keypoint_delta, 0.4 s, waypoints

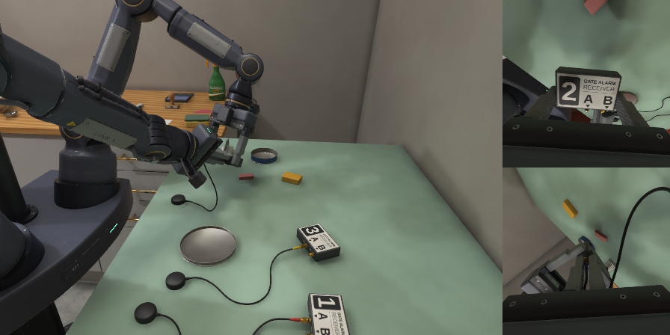R -67 347 720, 52 50 69, -66 75 -5, 8. L -72 360 763, -31 87 -40, 79 0 -61, 84. Camera 467, 0 46 89, 100 -1 0

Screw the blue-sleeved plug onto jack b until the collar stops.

R499500500511489501490511500 L500500500490500507510500492
